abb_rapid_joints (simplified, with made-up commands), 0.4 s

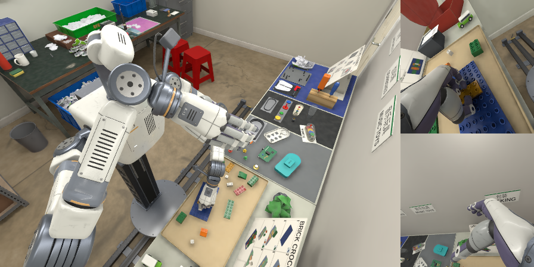R joints 112 29 -53 105 -105 88 -71, 482 6 725, 21 76 -62, 97 -24 4, 96, tips 15 -12 123, 21 106 124, 4 106 125, -13 107 122, -28 104 102. L joints 32 37 -70 102 57 -47 -24, 394 41 11, -1 0 -100, -21 98 0, 7, tips 17 -31 105, 18 -64 106, 6 -44 66, -9 -40 59, -21 -39 53. Torso joints 804. Base. Camera 610 -297 1052, -37 53 -77, 82 57 0
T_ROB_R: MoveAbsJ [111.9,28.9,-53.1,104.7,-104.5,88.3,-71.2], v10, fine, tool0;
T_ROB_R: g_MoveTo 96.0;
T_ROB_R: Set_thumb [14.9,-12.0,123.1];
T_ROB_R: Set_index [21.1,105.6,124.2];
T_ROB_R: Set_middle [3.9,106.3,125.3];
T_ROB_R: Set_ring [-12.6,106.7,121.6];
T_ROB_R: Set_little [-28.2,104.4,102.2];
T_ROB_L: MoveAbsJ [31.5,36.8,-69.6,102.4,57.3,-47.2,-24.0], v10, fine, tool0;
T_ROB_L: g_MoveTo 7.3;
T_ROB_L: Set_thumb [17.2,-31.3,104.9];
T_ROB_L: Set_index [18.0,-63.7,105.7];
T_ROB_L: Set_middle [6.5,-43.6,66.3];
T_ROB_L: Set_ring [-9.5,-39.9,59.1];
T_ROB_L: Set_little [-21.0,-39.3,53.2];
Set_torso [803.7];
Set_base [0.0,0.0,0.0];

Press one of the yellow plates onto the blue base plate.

T_ROB_R: MoveAbsJ [112.0,28.6,-53.2,104.1,-104.6,88.2,-71.5], v10, fine, tool0;
T_ROB_L: MoveAbsJ [31.6,36.8,-69.5,102.3,57.3,-47.3,-23.9], v10, fine, tool0;
T_ROB_L: g_MoveTo 0.0;
T_ROB_L: Set_thumb [19.5,-47.8,97.3];
T_ROB_L: Set_index [21.4,-45.3,98.1];
T_ROB_L: Set_middle [6.5,-44.1,63.4];
T_ROB_L: Set_ring [-10.0,-41.3,57.0];
T_ROB_L: Set_little [-20.9,-40.3,51.4];
Set_torso [802.4];
Set_base [0.0,0.1,0.0];
